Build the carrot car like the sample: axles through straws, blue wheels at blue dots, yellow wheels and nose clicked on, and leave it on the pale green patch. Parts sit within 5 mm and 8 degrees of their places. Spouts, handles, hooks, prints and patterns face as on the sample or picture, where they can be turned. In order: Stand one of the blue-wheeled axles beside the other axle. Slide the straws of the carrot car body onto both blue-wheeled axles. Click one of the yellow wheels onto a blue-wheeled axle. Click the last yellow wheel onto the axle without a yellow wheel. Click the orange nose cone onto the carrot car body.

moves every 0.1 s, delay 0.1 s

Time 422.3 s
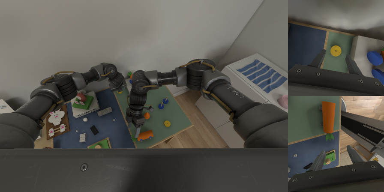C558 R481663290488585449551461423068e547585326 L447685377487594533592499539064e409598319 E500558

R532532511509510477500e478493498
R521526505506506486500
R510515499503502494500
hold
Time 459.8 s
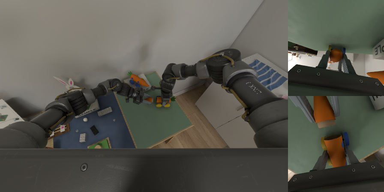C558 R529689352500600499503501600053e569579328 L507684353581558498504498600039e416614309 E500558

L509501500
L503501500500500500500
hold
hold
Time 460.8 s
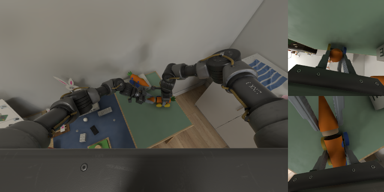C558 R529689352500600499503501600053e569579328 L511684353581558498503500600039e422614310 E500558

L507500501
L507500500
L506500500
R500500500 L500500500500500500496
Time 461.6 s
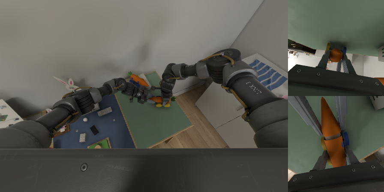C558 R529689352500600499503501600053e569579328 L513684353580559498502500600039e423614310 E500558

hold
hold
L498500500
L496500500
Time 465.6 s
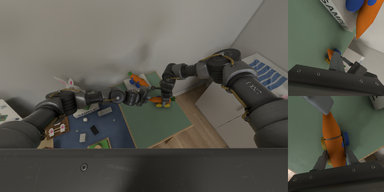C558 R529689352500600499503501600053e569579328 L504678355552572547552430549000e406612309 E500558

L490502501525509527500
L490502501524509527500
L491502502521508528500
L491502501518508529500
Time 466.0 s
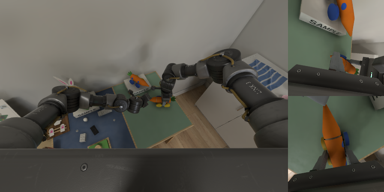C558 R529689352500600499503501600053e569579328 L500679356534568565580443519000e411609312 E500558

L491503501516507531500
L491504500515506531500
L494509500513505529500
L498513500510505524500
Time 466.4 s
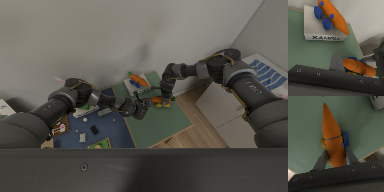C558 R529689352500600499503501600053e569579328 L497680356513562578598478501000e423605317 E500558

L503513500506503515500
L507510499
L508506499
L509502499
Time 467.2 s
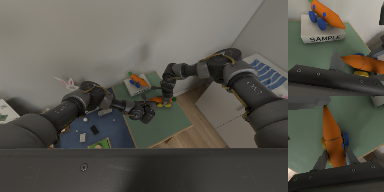C558 R531689352502600500503500600053e569579328 L501685357504557582600497497000e436608315 E500558

L517499497
hold
hold
L502502497
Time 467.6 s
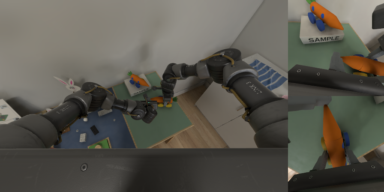C558 R533689352504600499504501600053e570579328 L502684357502556583600498499000e438608315 E500558

L491501497498503498540
L480497496499502498540
L472489495499501498540
L467475492500500499540
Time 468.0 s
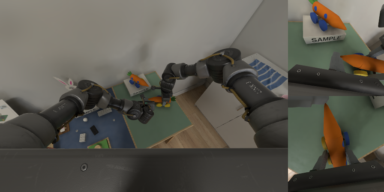C558 R529689352501600500503500600053e568579328 L497683356504557582600496497005e433607316 E500558

R499500500 L469461487500500500540
R500496500 L471453483500500500540
R501490500 L472452483500500500529
R500481500 L476460486
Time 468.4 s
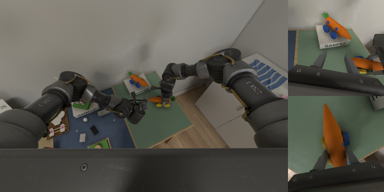C558 R529688352500600499503501600053e569579328 L485669350505557582600496497062e419598321 E500558

R499472500500500500527 L482470490
R500460496500500501500 L490484495
R503451489500500503500 L497493498
R505448481500500504500
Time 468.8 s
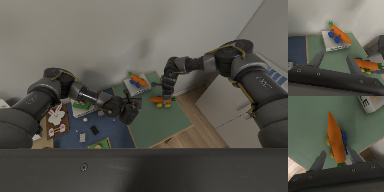C558 R530676351500600500503500600073e573572329 L479658347505557582600496497070e409594321 E500558

R506450476499500505500
R505459478499500505500 L500500500
R503470483
R501484491500500502500
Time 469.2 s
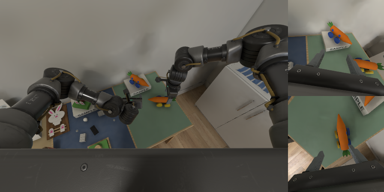C558 R531658343493600500503500600080e586559328 L479658347505557582600496497070e408594321 E500558

hold
R500500500
hold
hold
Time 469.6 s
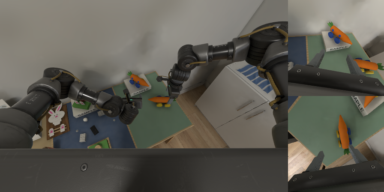C558 R532655341492600500503500600080e589557327 L479658347505557582600496497070e409594321 E500558

hold
hold
hold
hold
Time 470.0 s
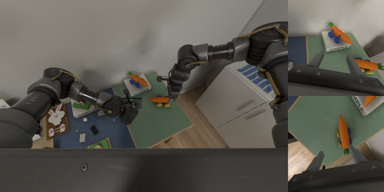C558 R532655341492600500503500600080e589557328 L479658347505557582600496497070e409594321 E500558

hold
hold
hold
hold
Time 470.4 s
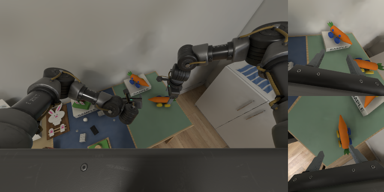C558 R531655341492600500503500600080e589557327 L479658347505557582600496497070e409594321 E500558

done
